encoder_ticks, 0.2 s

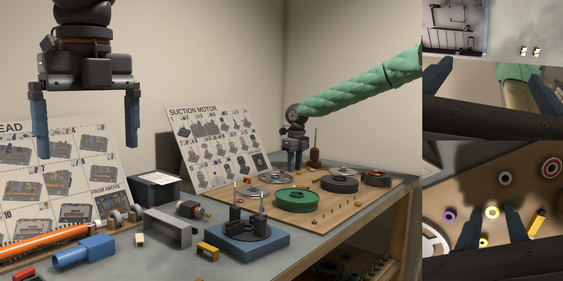R joints 58 48 -85 63 79 -64 16, 849 -526 841, 0 0 -100, 1 -100 0, 33. L joints 50 86 -72 138 71 -77 54, 456 407 1107, 0 0 -100, 0 -100 0, 110. Torso joints 931. Base. Camera -29 580 1204, 77 -61 -18, -62 -79 1
2713,2593,1082,2763,2947,1322,2229,33,2614,3021,1224,3621,2852,1169,2667,110,931,0,0,2048

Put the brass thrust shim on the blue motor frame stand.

2712,2590,1082,2759,2948,1323,2227,0,2614,3021,1225,3620,2852,1168,2667,110,931,0,0,2048
